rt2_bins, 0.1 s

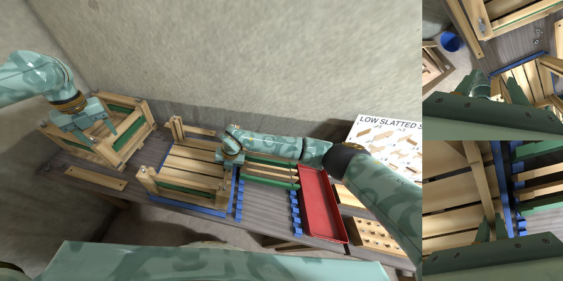R 428 -52 868, 0 0 -100, -17 -99 0, 12. L 409 382 1082, 0 0 -100, 66 -75 0, 66. Base. Camera 122 4 1433, 64 3 -77, 5 -100 0

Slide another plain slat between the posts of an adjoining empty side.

0 128 128 127 128 128 128 254 128 128 128 128 128 128 102 128 128 128
